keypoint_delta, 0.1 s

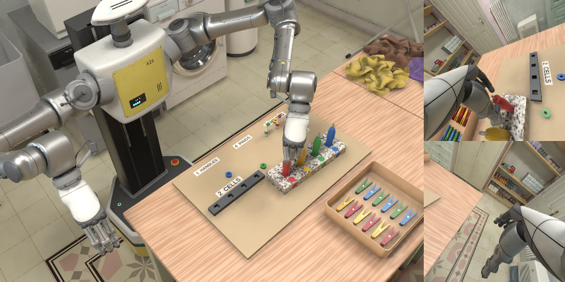R -322 827 490, 0 100 0, 57 0 -82, 104, tips 9 -10 133, 25 112 135, 7 113 135, -11 113 131. L 187 935 791, 0 100 -4, 23 4 97, 18, tips 16 -26 122, 17 -74 123, 7 -47 77, -11 -43 69. Base. Camera 1076, -4 73 68, 100 6 0

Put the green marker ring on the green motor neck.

R500500500 L497480502497501496504501504t500499500i500499500m500500502r500500501 B500500500
